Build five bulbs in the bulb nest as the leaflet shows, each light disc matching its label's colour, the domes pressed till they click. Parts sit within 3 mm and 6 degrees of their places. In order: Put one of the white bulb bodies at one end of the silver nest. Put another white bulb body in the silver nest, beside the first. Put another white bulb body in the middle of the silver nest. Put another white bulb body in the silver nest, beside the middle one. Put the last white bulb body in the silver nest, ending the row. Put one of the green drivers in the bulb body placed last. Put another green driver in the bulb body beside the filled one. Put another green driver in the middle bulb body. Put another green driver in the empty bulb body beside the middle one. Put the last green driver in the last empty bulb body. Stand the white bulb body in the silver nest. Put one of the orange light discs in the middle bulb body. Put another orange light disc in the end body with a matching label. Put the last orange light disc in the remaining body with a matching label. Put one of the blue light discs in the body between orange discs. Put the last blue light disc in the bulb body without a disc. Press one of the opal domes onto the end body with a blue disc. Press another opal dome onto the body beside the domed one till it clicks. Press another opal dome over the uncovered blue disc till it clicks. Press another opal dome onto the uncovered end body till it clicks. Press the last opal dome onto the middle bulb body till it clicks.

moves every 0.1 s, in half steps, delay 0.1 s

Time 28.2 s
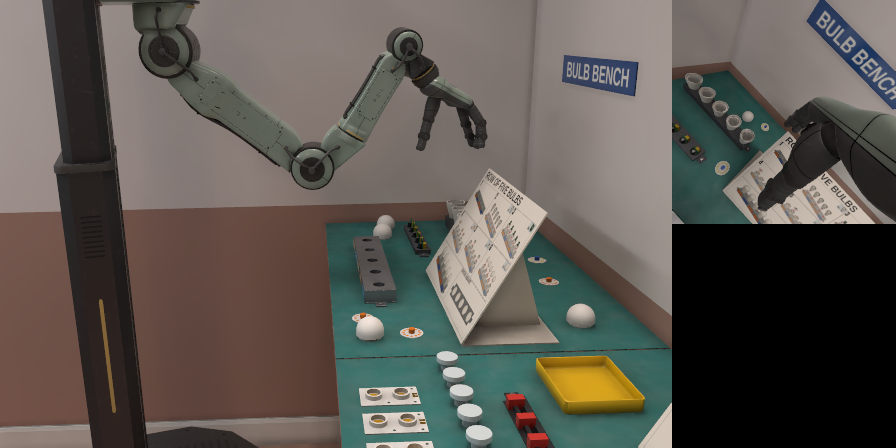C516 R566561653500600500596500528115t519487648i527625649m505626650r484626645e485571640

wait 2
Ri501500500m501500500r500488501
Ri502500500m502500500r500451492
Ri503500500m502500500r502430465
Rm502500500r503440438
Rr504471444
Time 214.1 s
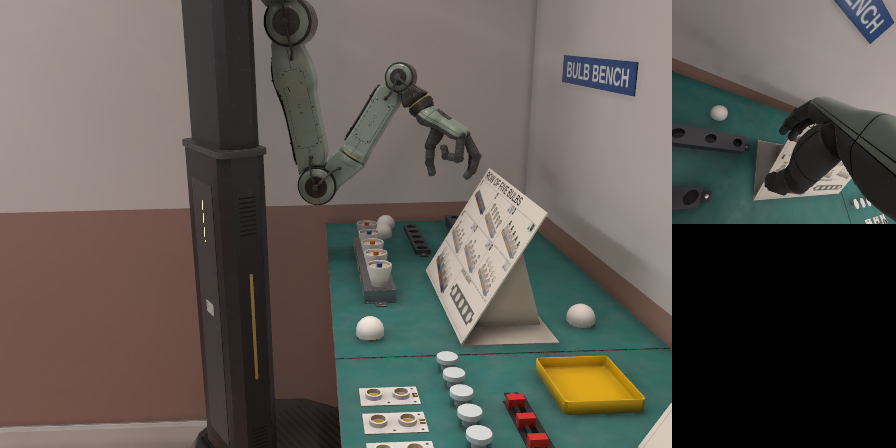C516 R571581669500600499592500461072t520511649i531601650m508602650r487548580e488591683

R515548531
R504540508
R501522498
hold
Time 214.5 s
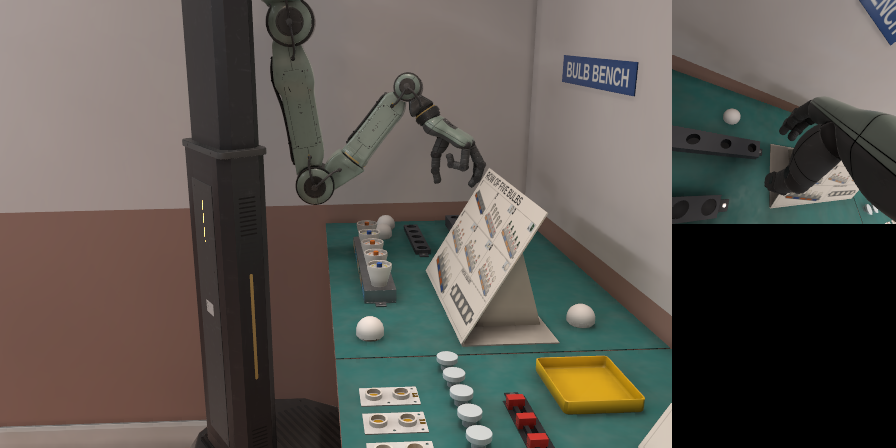C516 R575589677500600499592500462072t520511649i531601650m508602650r487548580e484592685

hold
hold
R498496499
R498486499e498488499
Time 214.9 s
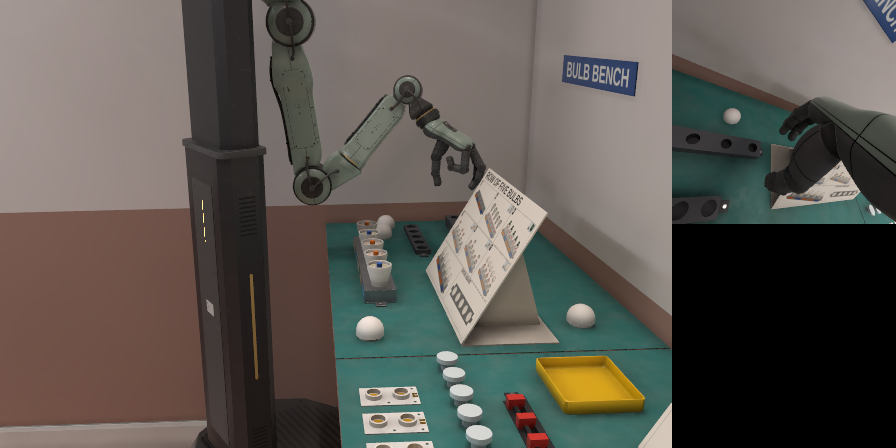C516 R575590676500600500592500462072t520511649i531601650m508602650r487548580e483592685

R500472500e498470499
R502458501e500460500
R500450500e506456500
R500448500e508458501
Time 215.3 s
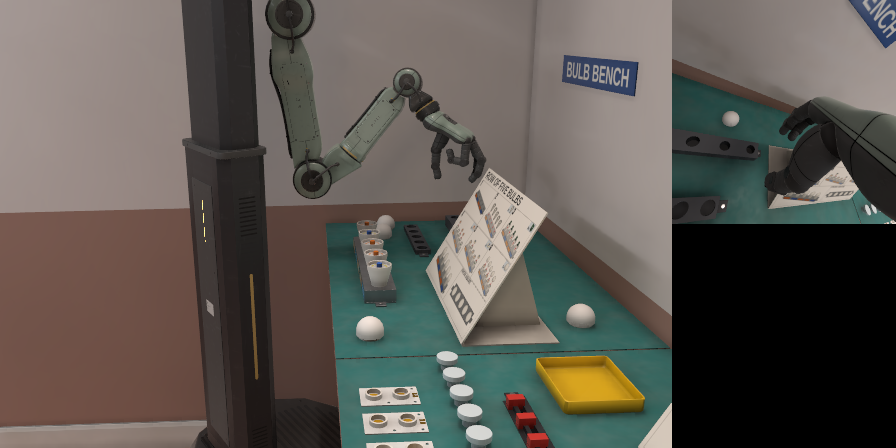C516 R575584676500600500592500462072t520511649i531601650m508602650r487548580e483586685

R500454500e504458499
R500460500e498460499
R500462500e496460501
R500462500e496460501
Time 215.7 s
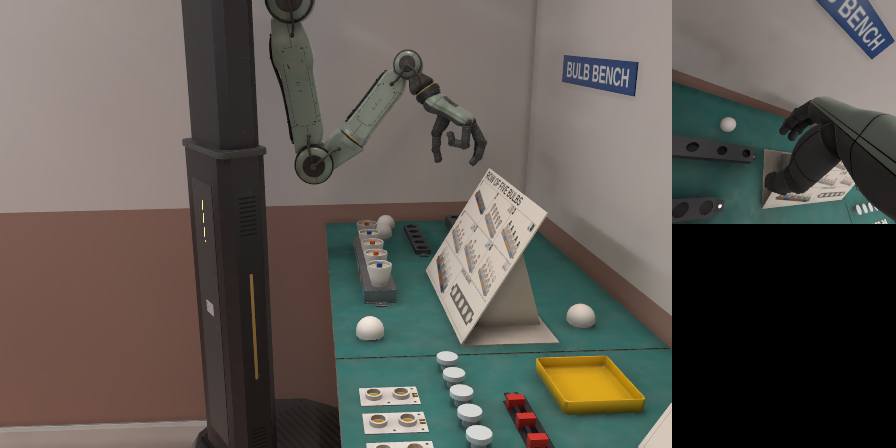C516 R575574676500600500592500462072t520511649i531601650m508602650r487548580e484577685

R500470500e489460500
R500484500e489474500
hold
hold
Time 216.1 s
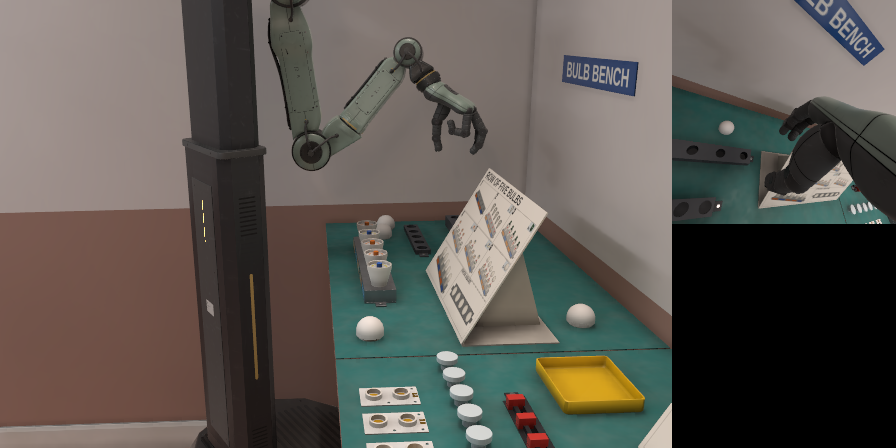C516 R575567676500600500592500462072t520511649i531601650m508602650r487548580e483569685

hold
hold
hold
B500500497
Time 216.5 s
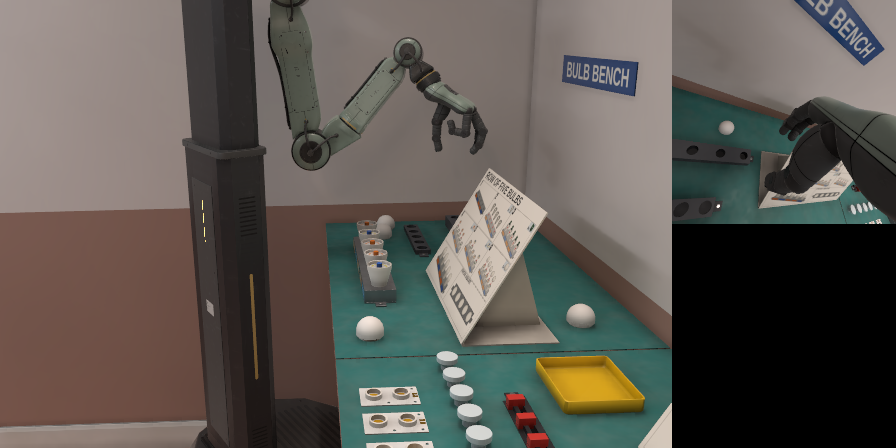C516 R575568676500600500592500462072t520511649i531601650m508602650r487548580e483569685

B501500492
B503500484
R500500500 B504500476
B504500468
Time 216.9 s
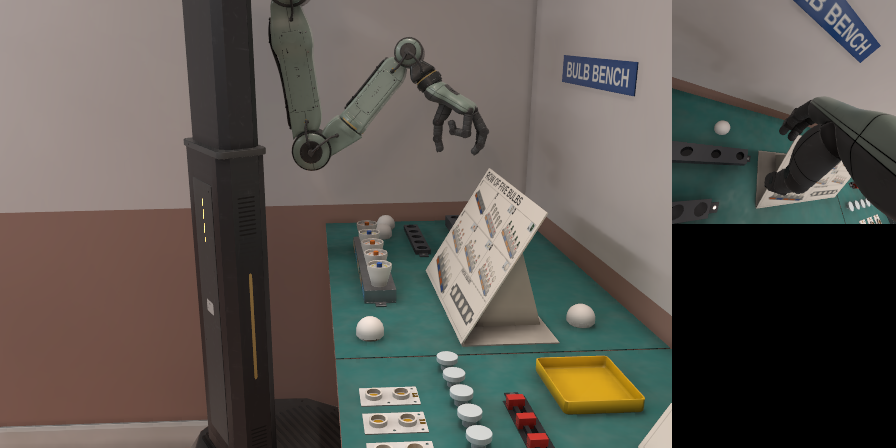C516 R576567673500600500591500459072t520511649i531601650m508602650r487548580e484569684

B505500462
R499500498 B506500456
B507500450
B507500445
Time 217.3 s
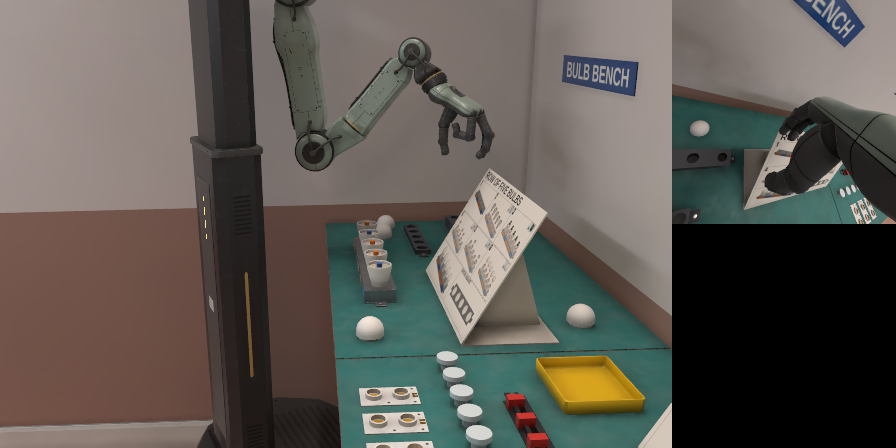C516 R576567659500600500585500448072t520511649i531601650m508602650r487548580e486569682

B508500442
B509500439
B509499435
B509499433
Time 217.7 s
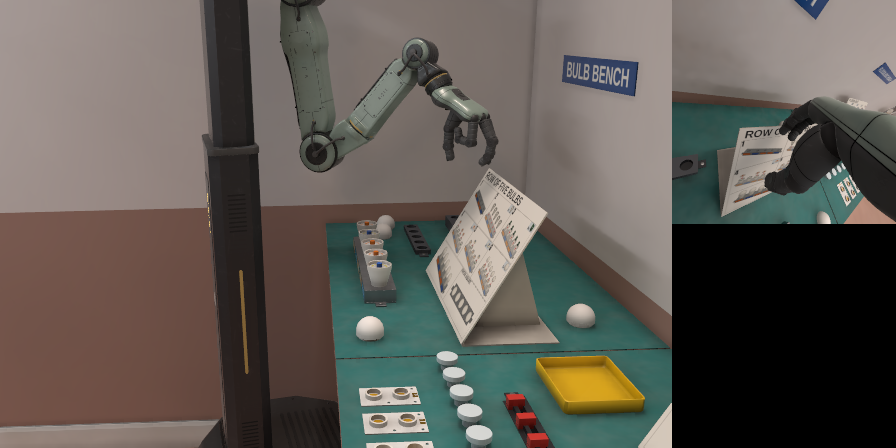C516 R575568639500600500574500433072t520511649i531601650m508602650r487548580e490569678

B509499434
B509499434
B509499436
B509499438
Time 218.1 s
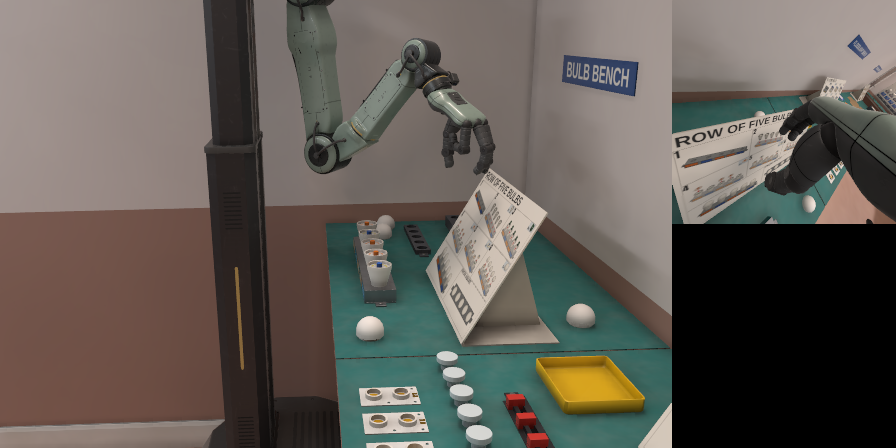C516 R569568616500600500559500419072t520511649i531601650m508602650r487548580e494569672

B509500440
B508500444
B507500448
B506500453
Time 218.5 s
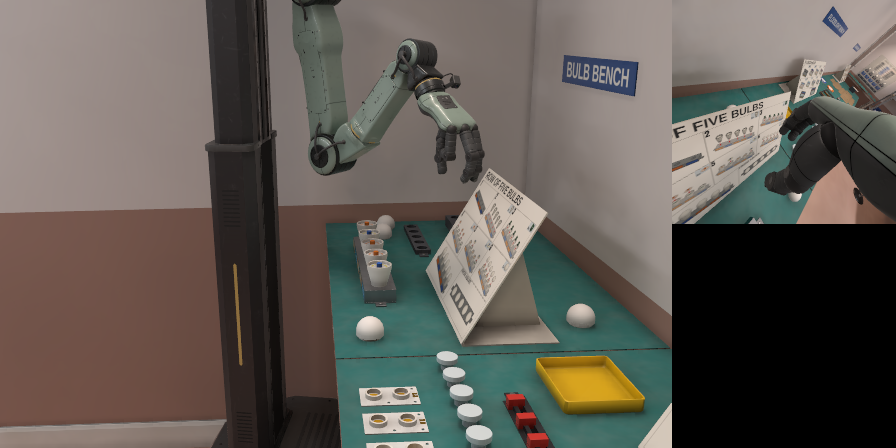C516 R560568599500600500544500410072t520511649i531601650m508602650r487548580e496569667

B506500459
B505500466
B504500473
B503500480
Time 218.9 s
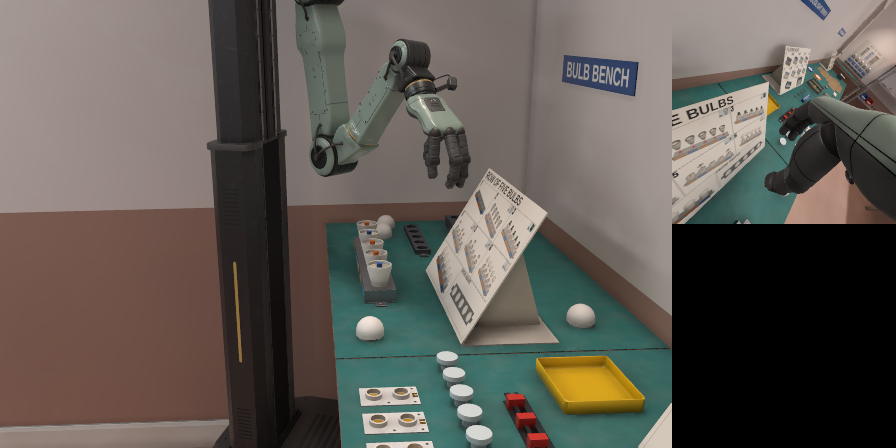C516 R552568588500600500533500405072t520511649i531601650m508602650r487548580e497569663

B502500488
R501498502
hold
hold
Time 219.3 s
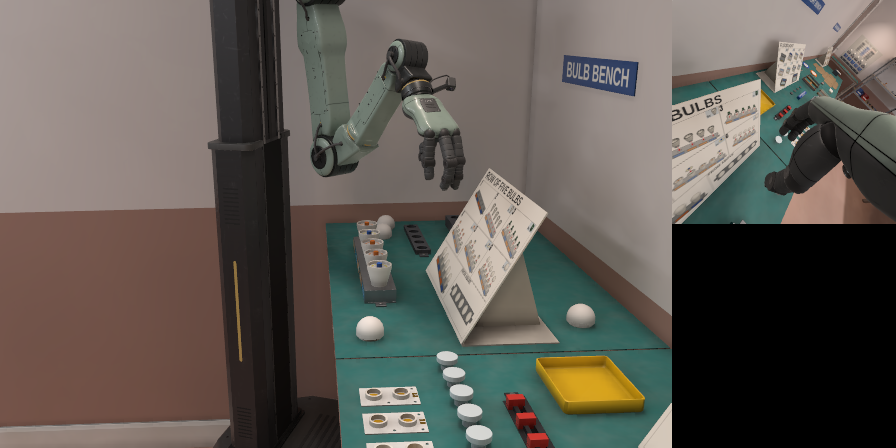C516 R550567585500600500530500405072t520511649i531601650m508602650r487548580e498569661

hold
hold
R509480495500502500500
R523464488
R552476474503506501500
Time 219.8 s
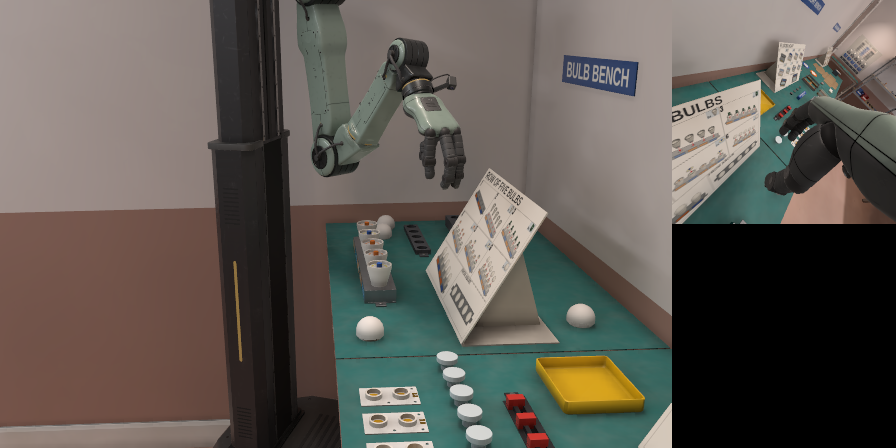C516 R551566585500600500529500404072t520511649i531601650m508602650r487548580e499569660

R578500458504508500500
R590512456503510501500
R594514458503510501500
R592514463502510499500
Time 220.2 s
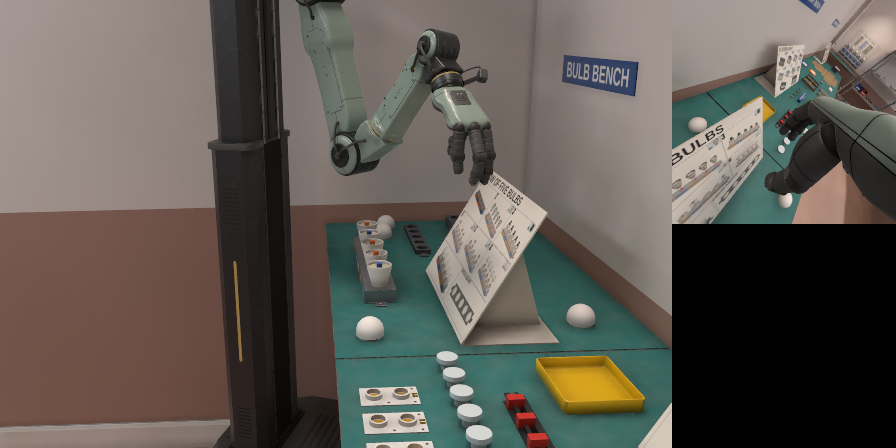C516 R566564577499600502524502403072t520511649i531601650m508602650r487548580e511566649

R592514466502512499500
R596516473502512499500
R600516480503512498500
R599518494503512498500
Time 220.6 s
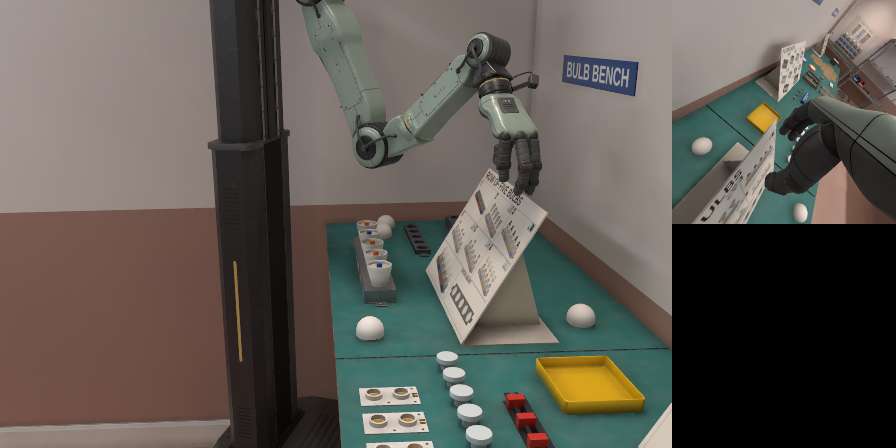C516 R587567570499600505515505401072t520511649i531601650m508602650r487548580e525559641

R596524505502512499500
R589540512502514499500
R580556513502514499500
R563574509503512498500
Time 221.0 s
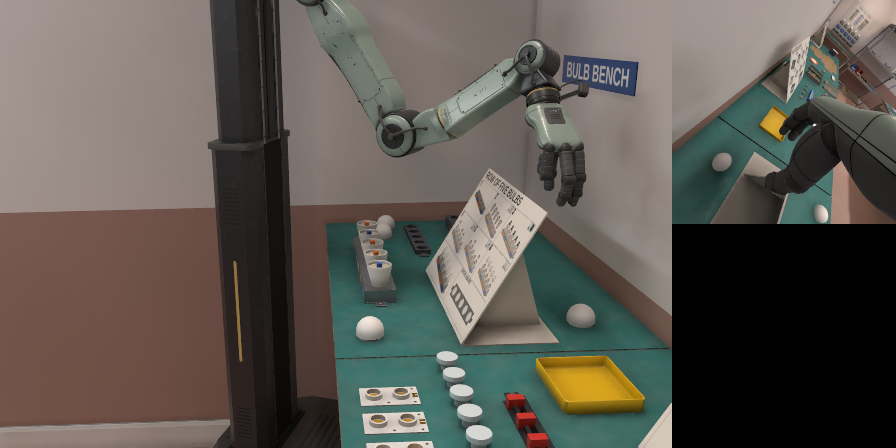C516 R608573570499600508505508400072t520511649i531601650m508602650r487548580e538553638

R548588506503512498500
R536596506502512496500
R526598505501512497500
R518600503502510499500
